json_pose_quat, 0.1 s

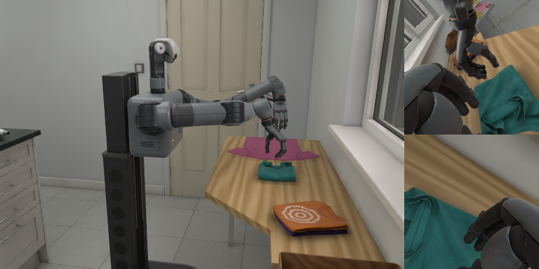R 544 174 120, -24 6 -97, 94 -22 -25, 32, tips 17 22 124, 26 71 125, 6 71 125, -15 71 121. L 568 373 197, 2 -18 -98, -12 98 -18, 36, tips 16 -21 123, 26 -73 125, 6 -73 124, -15 -73 121. Base. Camera 476 -1389 614, -16 95 -26, 99 17 0
{"right": {"position": [0.544, 0.174, 0.120], "rotation": [0.098, -0.778, -0.616, 0.075], "gripper": 0.032, "thumb": [0.017, 0.022, 0.124], "index": [0.026, 0.071, 0.125], "middle": [0.006, 0.071, 0.125], "ring": [-0.015, 0.071, 0.121]}, "left": {"position": [0.568, 0.373, 0.197], "rotation": [0.006, -0.061, 0.994, -0.089], "gripper": 0.036, "thumb": [0.016, -0.021, 0.123], "index": [0.026, -0.073, 0.125], "middle": [0.006, -0.073, 0.124], "ring": [-0.015, -0.073, 0.121]}, "base": [0.000, 0.000, 0.000]}

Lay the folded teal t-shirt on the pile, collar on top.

{"right": {"position": [0.547, 0.164, 0.118], "rotation": [0.112, -0.819, -0.557, 0.072], "middle": [0.006, 0.072, 0.125], "ring": [-0.015, 0.072, 0.121]}, "left": {"thumb": [0.016, -0.020, 0.123], "index": [0.026, -0.073, 0.124]}}
